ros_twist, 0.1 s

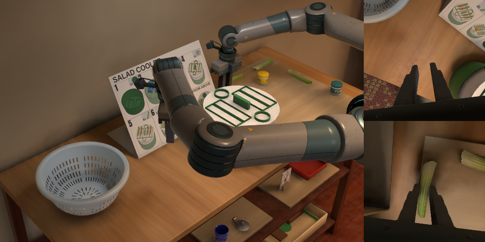R 746 -163 25, 0 0 -100, -18 -98 0, 22. L 594 375 216, 10 -18 -98, 50 -84 21, 26. Base. Camera -174 1349 1172, 48 -65 -59, -79 -61 2

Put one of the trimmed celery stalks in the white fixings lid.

right_twist: {linear: {x: -0.010, y: 0.015, z: 0.162}, angular: {x: 0.00, y: 0.00, z: 0.00}}
right_gripper: {position: 0.020}
left_twist: {linear: {x: 0.000, y: 0.000, z: 0.000}, angular: {x: 0.00, y: 0.00, z: 0.00}}
left_gripper: {position: 0.026}
cmd_vel: {linear: {x: 0.000, y: 0.000}, angular: {z: 0.00}}
